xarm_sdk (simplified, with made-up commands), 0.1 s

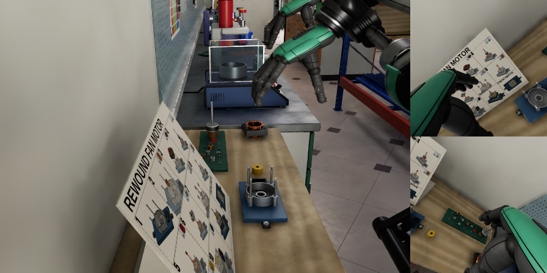R 406 -222 1213, 0 0 -100, 100 0 0, 96, tips 15 -12 123, 21 106 124, 4 106 125, -13 107 122, -28 104 102. L 449 104 1164, 0 0 -100, -100 0 0, 96, tips 15 12 123, 21 -106 124, 4 -106 125, -13 -107 122, -28 -104 102. Base. Camera 542 767 1363, 10 -92 -39, -100 -9 -3
right.set_servo_cartesian([405.7, -221.5, 1213.2, -179.9, -0.1, 90.0])
right.set_gripper_position(850)
right.move_thumb(14.9, -12.0, 123.1)
right.move_index(21.1, 105.6, 124.2)
right.move_middle(3.9, 106.3, 125.3)
right.move_ring(-12.6, 106.7, 121.6)
right.move_little(-28.1, 104.4, 102.2)
left.set_servo_cartesian([448.7, 104.2, 1164.2, 179.9, 0.0, -89.9])
left.set_gripper_position(850)
left.move_thumb(15.1, 12.0, 123.1)
left.move_index(21.1, -105.7, 124.2)
left.move_middle(4.0, -106.2, 125.3)
left.move_ring(-12.5, -106.9, 121.5)
left.move_little(-28.1, -104.4, 102.2)
base.move(0.0, 0.0, 0.0)

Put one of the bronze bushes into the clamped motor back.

right.set_servo_cartesian([404.6, -219.6, 1214.2, -180.0, 0.0, 90.0])
left.set_servo_cartesian([447.6, 106.0, 1164.6, 180.0, -0.1, -89.9])
base.move(19.4, -27.5, 3.2)
